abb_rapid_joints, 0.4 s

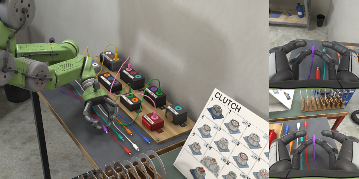R joints -31 -37 80 34 11 -144 -90, 342 -237 70, -9 -83 -56, -99 10 0, 36, tips 18 -26 131, 18 26 130, -18 10 145, -18 -12 145. L joints -15 -37 59 64 -7 -130 -119, 351 328 71, -6 83 -56, 100 7 0, 36, tips 18 26 131, 18 -26 130, -18 -13 145, -18 9 143. Torso joints 782. Base. Camera -161 -1246 904, 45 72 -52, 85 -53 1
T_ROB_R: MoveAbsJ [-30.6,-36.8,79.9,33.8,11.4,-143.8,-90.0], vmax, fine, tool0;
T_ROB_R: g_MoveTo 36.4;
T_ROB_R: Set_thumb [18.4,-26.3,130.7];
T_ROB_R: Set_index [18.4,26.1,130.3];
T_ROB_R: Set_middle [-18.4,10.2,144.5];
T_ROB_R: Set_ring [-18.4,-12.2,145.1];
T_ROB_L: MoveAbsJ [-15.1,-37.2,58.7,64.3,-6.7,-129.6,-118.9], vmax, fine, tool0;
T_ROB_L: g_MoveTo 36.4;
T_ROB_L: Set_thumb [18.4,26.3,130.8];
T_ROB_L: Set_index [18.4,-26.1,130.1];
T_ROB_L: Set_middle [-18.4,-13.3,145.3];
T_ROB_L: Set_ring [-18.4,8.9,143.2];
Set_torso [781.7];
Set_base [0.0,0.0,0.0];

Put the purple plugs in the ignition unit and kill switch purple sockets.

T_ROB_R: MoveAbsJ [-30.3,-37.4,80.7,34.5,11.6,-143.7,-90.6], vmax, fine, tool0;
T_ROB_R: Set_thumb [18.4,-25.6,129.9];
T_ROB_R: Set_index [18.4,26.0,131.3];
T_ROB_R: Set_middle [-18.4,-2.0,138.8];
T_ROB_R: Set_ring [-19.4,1.2,139.4];
T_ROB_L: MoveAbsJ [-14.9,-37.4,59.2,64.9,-6.3,-129.6,-119.2], vmax, fine, tool0;
T_ROB_L: g_MoveTo 36.7;
T_ROB_L: Set_thumb [18.4,26.2,130.8];
T_ROB_L: Set_index [18.4,-26.3,130.2];
T_ROB_L: Set_middle [-19.4,1.3,139.0];
T_ROB_L: Set_ring [-18.4,0.0,138.9];
